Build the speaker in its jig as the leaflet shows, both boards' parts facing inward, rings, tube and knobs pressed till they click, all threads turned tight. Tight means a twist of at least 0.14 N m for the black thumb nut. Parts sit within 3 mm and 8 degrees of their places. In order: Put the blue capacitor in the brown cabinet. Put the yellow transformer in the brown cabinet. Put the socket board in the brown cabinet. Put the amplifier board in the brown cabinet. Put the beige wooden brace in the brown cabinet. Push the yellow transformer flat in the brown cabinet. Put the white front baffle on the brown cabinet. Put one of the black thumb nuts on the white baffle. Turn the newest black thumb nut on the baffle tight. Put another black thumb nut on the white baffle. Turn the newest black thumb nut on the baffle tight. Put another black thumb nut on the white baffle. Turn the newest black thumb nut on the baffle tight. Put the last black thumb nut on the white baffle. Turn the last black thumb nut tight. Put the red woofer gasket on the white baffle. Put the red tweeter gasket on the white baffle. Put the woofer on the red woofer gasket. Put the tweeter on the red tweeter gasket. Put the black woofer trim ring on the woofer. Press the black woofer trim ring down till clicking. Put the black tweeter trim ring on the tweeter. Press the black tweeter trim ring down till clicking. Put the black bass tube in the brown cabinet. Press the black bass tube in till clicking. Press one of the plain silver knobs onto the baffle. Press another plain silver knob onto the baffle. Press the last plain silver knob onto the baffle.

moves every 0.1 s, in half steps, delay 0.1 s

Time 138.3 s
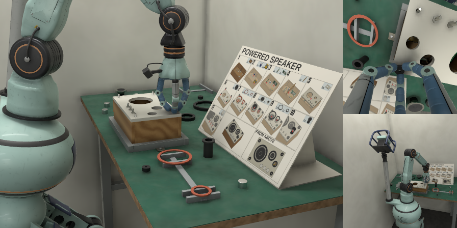C518 R502586538500600501502499600015t500485645i514506645m487509646e440463549

R501498498499618502500
R501498498500618500500
R501498498500618500500i479493488m519485487
R501498498499620502500
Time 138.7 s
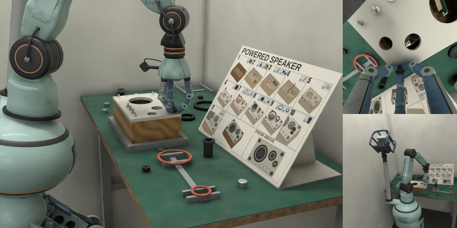C518 R502586538500600501586500551015t500485645i514506646m487509646e440463549

R501498498499618502500
R501498498499618502500
R501498498500620500500
R501498498498620499500
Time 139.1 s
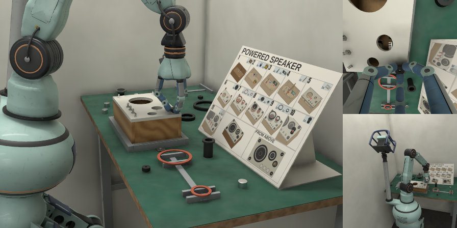C518 R502586538500600501594500465015t500485645i514507645m487509646e440463549

R499498497497618501500
R499498497499620502500
R499498497500620500500
R498498499500620500500i479494488m518485487
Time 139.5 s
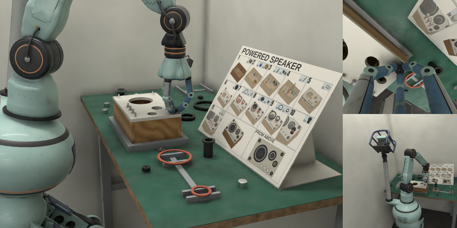C518 R502586538500600500532500405015t500484646i514507645m487509646e440463549

R498498499500620500500
R498498499499618502500t500512493i481496490m513485490
R500498500499620502500t500510495i484498493m509486493
R500498500500622500500t500512494i482496492m510484492
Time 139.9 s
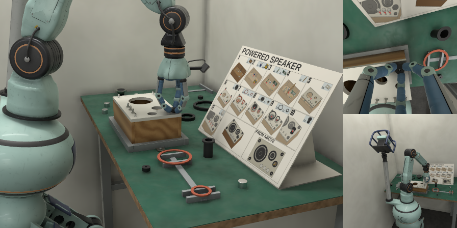C518 R502586538499600501455500411015t500484646i514507645m490510645e440463549

R500498500498614499500t500515493i480495490m511482490
R500498500499586502500t500516492i478495488m512480488
R500500500499558502500t500517491i478497488m511477487
R499498502500544500500i479500489m511475487
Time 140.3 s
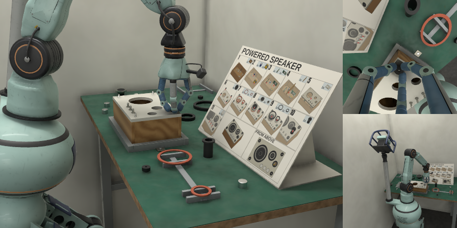C518 R502586538500600501407500463014t500484646i513503645m491513646e440463549

R499498504500540500500i480502491m510474487
R499498502500540500500
R500498500500538500500i478505490m511474486
R500500500500488500500
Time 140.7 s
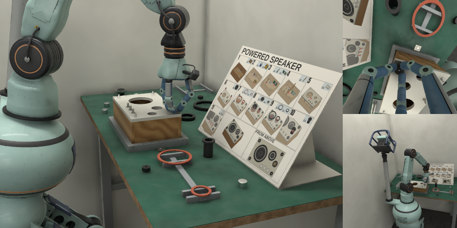C518 R502586538500600501400500495014t500484646i514501645m490512646e440463549

Ri477507490
hold
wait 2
Rt500510495i487501494m511486492
R499498502t500502499i497501499m502497499
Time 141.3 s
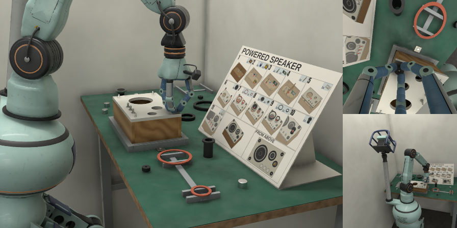C518 R502586538500600501402500483014t500484645i513503645m488511646e440463549

R499484502t500498500i501501500m499501500
R500468506500500500500t500496500i503502500m496501500
R506462527500488500500t500492500i507506500m492503500
R512468554500470500500i508507501m491502500
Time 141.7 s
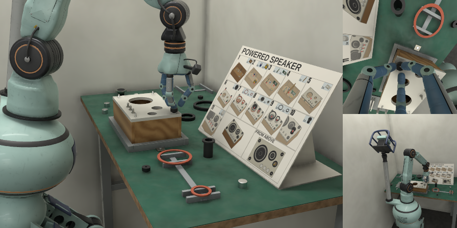C518 R502581539500600501402500482019t500482645i515504645m486512646e438462550

R521478585500440500500t500494501i506507502
R525488603500414500500i503505501
R525494609502402501500
R526496607502396501500m499499500
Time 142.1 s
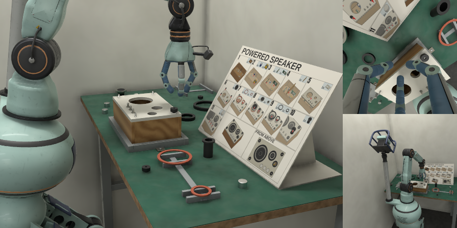C518 R508577561500600500429499429035t500474646i522512646m478514646e438463554

R525498605503392499500
R525502603503390499500i500501500
R525502603503390499500
R525502603502386501500
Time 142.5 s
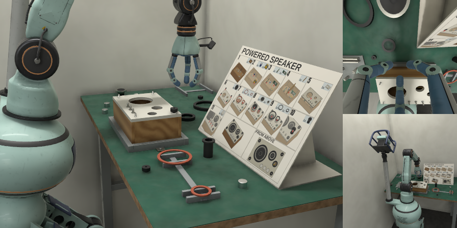C518 R513576584500600499504499400035t500474647i522513646m478513646e444466561

R524504600502386501500
R524506600502388501500
R525506598503388499500
R525508598504386499500
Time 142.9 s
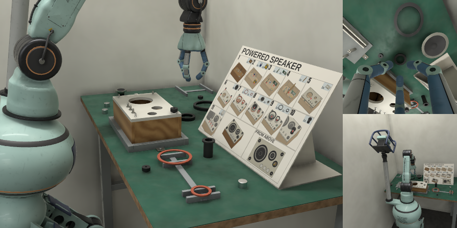C518 R519577606500600499579500438035t500474647i522513646m478513646e452473570

R524510600502388501500
R524514600502390501500
R524518600503392499500
R524524600503392499500
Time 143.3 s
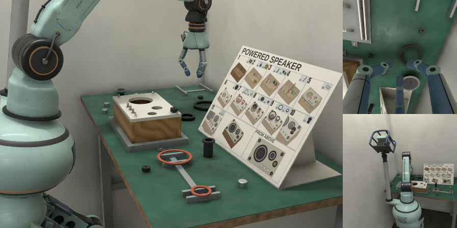C518 R524580628500600500598500517035t500474647i522513646m478513646e460483581

R523538598503394499500
R523552592503398499500
R517568571503406499500
R512578548501418498500
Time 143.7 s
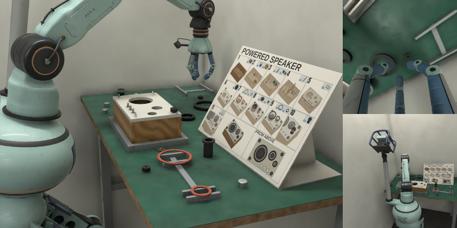C518 R529591647500600500559500581035t500474647i522513646m478513646e467499594

R507564523501446498500
R502540507503476499500
R500520500502492501500
R501508498500498500500
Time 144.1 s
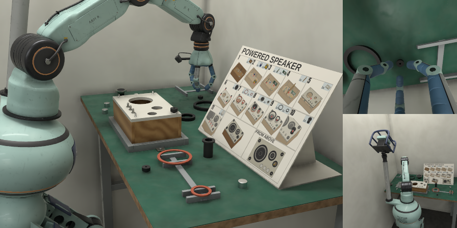C518 R530601650500600500535500594035t500474647i522513646m478513646e469506597

hold
hold
R500500500
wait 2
R501514503500498500500
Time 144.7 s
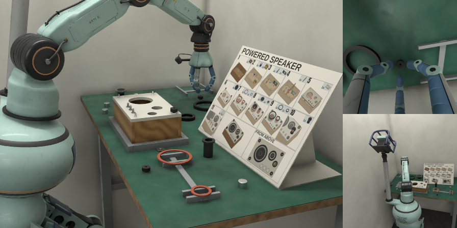C518 R530601650500600500536500593035t500474647i522513646m478513646e469506598

R503530503
R503536503500498500500
R500534500
R500520500
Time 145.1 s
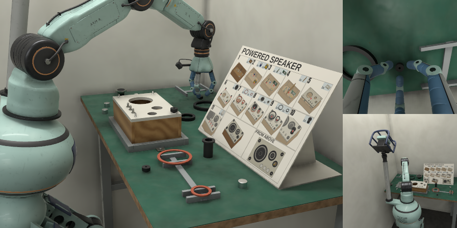C518 R530608651500600500534500594035t500474647i522513646m478513646e471510599

hold
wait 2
Rt500505500i496498500m504498500
hold
Rt500505500i496498500
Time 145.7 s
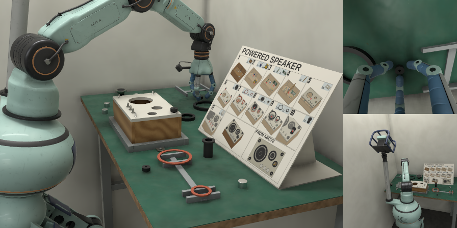C518 R530609651500600500534500594032t500476647i521512646m479512646e471510599

Rt500505500i496498500m504498500
Rt500505500i496498500m504498500
Rt500505500i496497500
Rt500505500i496497500m504498500
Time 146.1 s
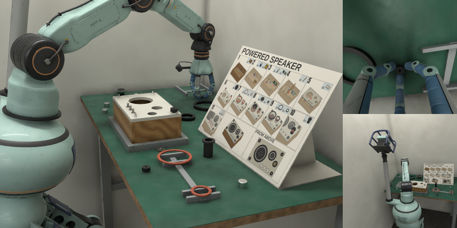C518 R530609651500600500534500594022t500482647i517510646m483510646e471510599

Rt500505500i496497500m504498500
Rt500503499i497498499m503498499
Rt500507496i491495495m509494495
Rt500512493i485491491m515491491
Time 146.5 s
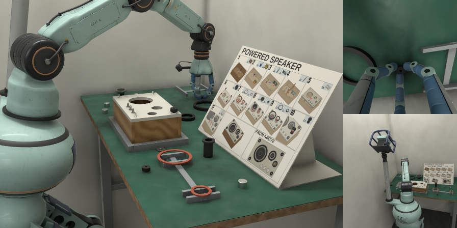C518 R530609651500600500534500594017t500485647i515509647m485509647e471510599

Rt500513493i484491490m516491490
R500492500
R501478498500498500500t500511494m515492491
R499456497500488500500
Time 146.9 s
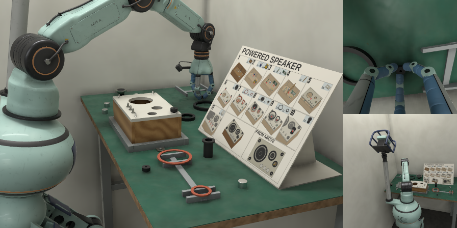C518 R530608651500600500534500594015t500486646i514508646m486508646e470509599

R496428494500472500500
R488412484500456500500
R478410470500446500500
R466420455500440500500
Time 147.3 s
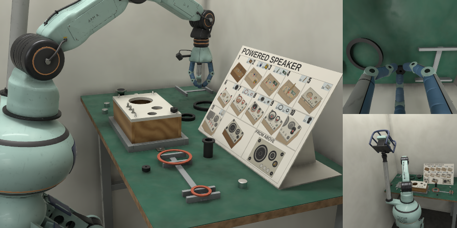C518 R528592648501600500510500600015t500486646i514508646m486508646e466497594

R458436442499438502500
R451452431499434502500
R448466428499432502500
R444476425498432499500
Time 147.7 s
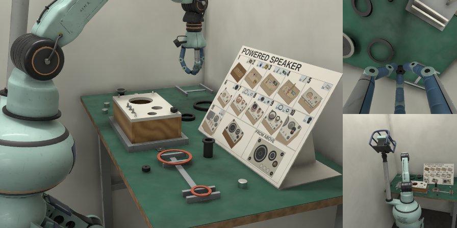C518 R519579635500600501462500593015t500486646i514508646m486508646e456480582

R444484425498432499500
R444490425499432502500
R444492425499432502500
R445494423497432501500
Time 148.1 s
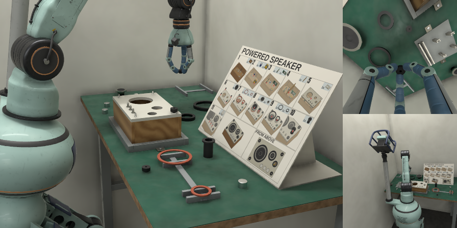C518 R507576619501600501421500562015t500486646i514508646m486508646e445469571

R443498423497432501500
R442500420497434501500
R441502418500438500500
R443508423500444500500
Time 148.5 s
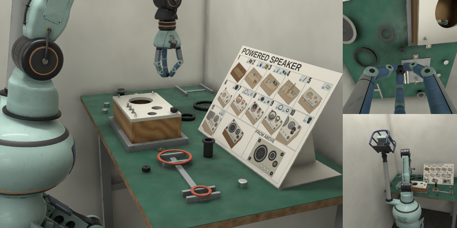C518 R494576602501600500401500516015t500486646i514508646m486508646e433462560

R448514428497454501500
R461520445497466501500
R478524470497480501500
R493520489500492500500
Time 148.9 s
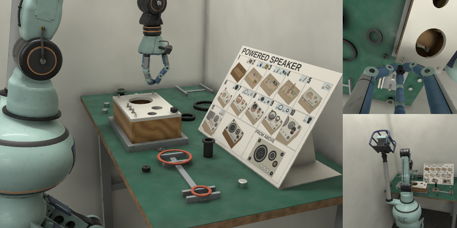C518 R484579588500600500401500485015t500486646i514508646m486508646e427459556

R498512499500498500500
hold
hold
Rm515493492
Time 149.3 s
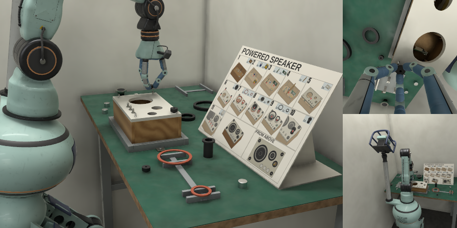C518 R483581587500600500401500483015t500486646i514508646m486508646e427460556

hold
hold
hold
R503502499
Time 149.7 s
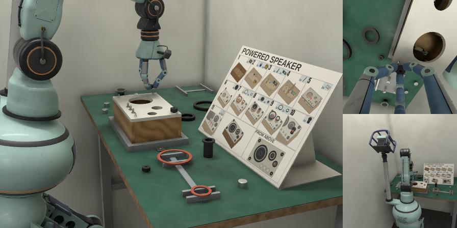C518 R483581587500600500401500483015t500486646i514508646m486508646e427460556

R507502498498498499500
R511502499
R513502500
R509502499
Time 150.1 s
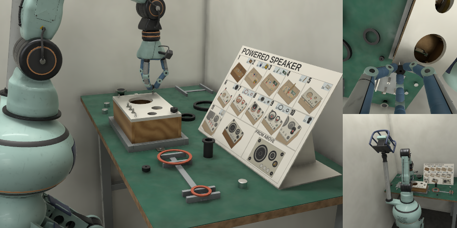C518 R485582587501600499402500482015t500486646i514508646m486508646e429460557

R503504499
R500508500
R500510500
R500510500
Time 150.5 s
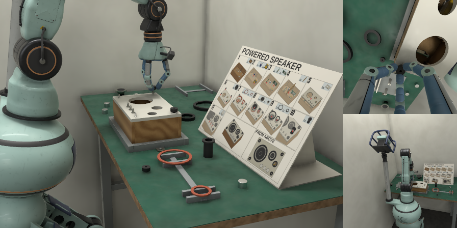C518 R486583587500600499402500482015t500486646i514508646m486508646e430461557

R500510500
R500512500
hold
hold
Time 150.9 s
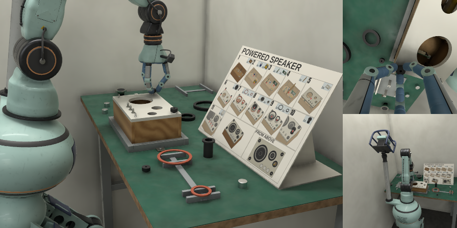C518 R486585587500600499402500482015t500486646i514508646m486508646e431461558

R500502500
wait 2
R500502500500534500500
R501502498500582500500
R501502498500610500500t500510495i484493492m513492493
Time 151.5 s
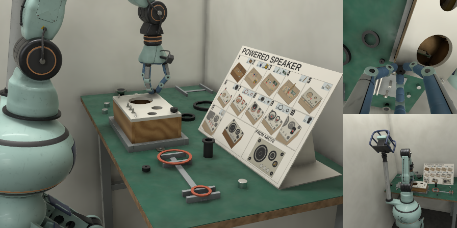C518 R486585587500600499400500501015t500486646i515507646m487509646e431461558

R501502498500616500500
R501502498499618502500i484496492
R501502498499620502500
R501502498498618499500i483496492m512490493
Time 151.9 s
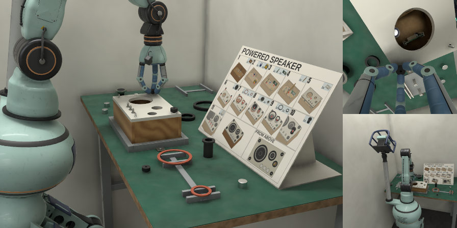C518 R485585587499600499436500577015t500486646i515507646m487510646e432461558

R501502498498618499500
R501502498500618500500
R501502498500618500500
R501502498500618500500
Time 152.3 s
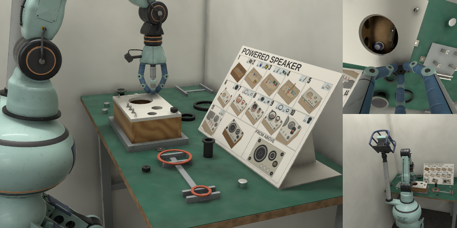C518 R485585586499600500518500598015t500486646i515508646m487510646e431461558

R500502500500618500500m511489493
R500502500500618500500
R500502500500620500500
R500502500500618500500i482496491
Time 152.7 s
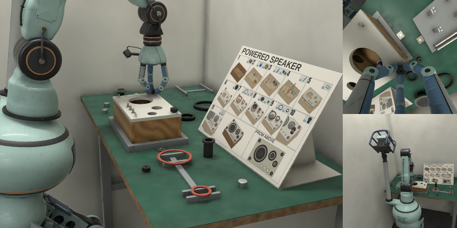C518 R485585587499600501581500558015t500486646i515508646m487509646e431461558

R501502498500616500500
R501502498500620500500
R500502500500618500500
R500502500499616502500i484493492m512495494
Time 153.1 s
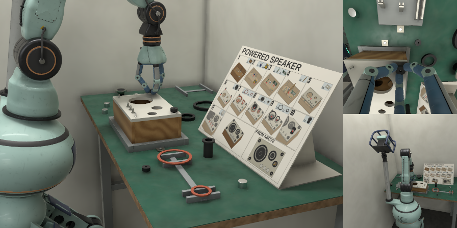C518 R485585587500600501593500463015t500485646i513510646m485506645e431461558

R500502500499616502500
R500502500498618499500
R501502498498618499500i486492492m514495493
R501502498500618500500
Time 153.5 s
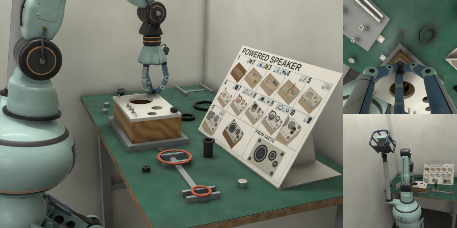C518 R485585587501600500542500409015t500486646i513510646m485506646e431461558

R500502500500618500500
R500502500500618500500
R503502499500616500500
R501502498500582500500
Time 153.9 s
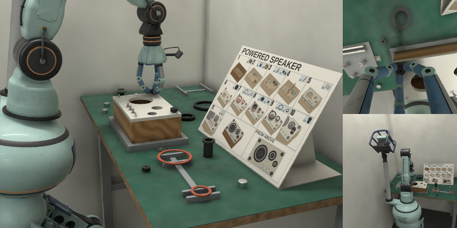C518 R485585587501600500446501416015t500485646i514509646m486507646e431461558

R500502500500534500500
hold
hold
R500500500497502501500t500507497i490495495m509497496
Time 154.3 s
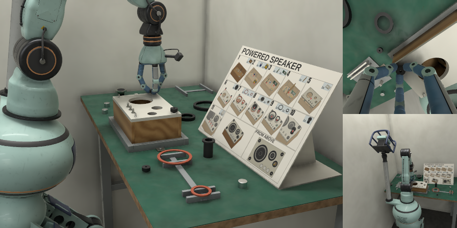C518 R485585587501600500427501432015t500486646i514509645m486508646e431461558

R500500500499494502500t500502499i498499499m502499499
R500500500500452500500t500499500i501501500m499501500
R499498497500406500500t500496500i503502500m497502500
R499498497500384500500i503501500m498502500
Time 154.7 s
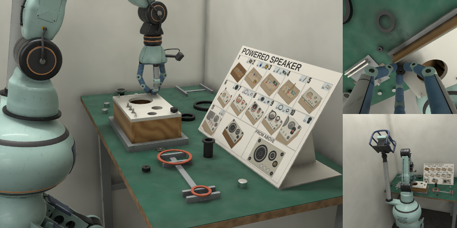C518 R485585587501600499446500416018t500484646i515510646m484508646e431461558

R501500498502382501500
R500500500502380501500t500498500
R500500500500380500500t500498500
R501500498500382500500
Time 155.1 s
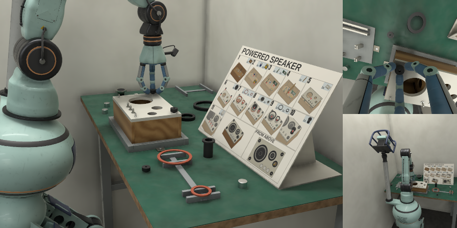C518 R485585587500600500520500402023t500481646i517511646m482510646e431461558

R501500498499382502500t500498500i501500500m499501500
R500500500499382502500
R500500500500380500500i502500501
R500500500500380500500t500499501
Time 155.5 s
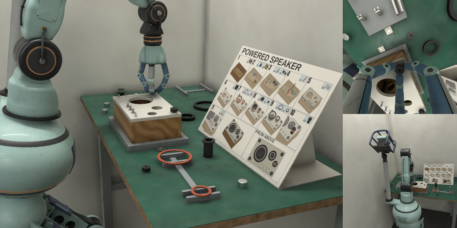C518 R485585587500600500594500465026t500479646i518511646m481510646e431461558

R500500500500382500500m500501501
R500500500502382501500
R500500500502382501500
R500500500500382500500
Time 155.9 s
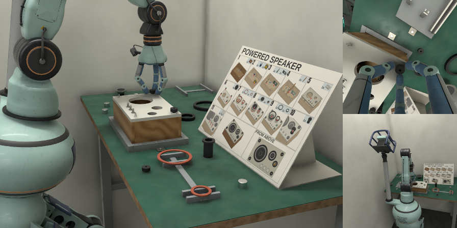C518 R485585587500600500586500551028t500478647i519511647m481511647e431461558

R500500500500380500500
R500500500500380500500
R500500500500382500500
R500500500500382500500
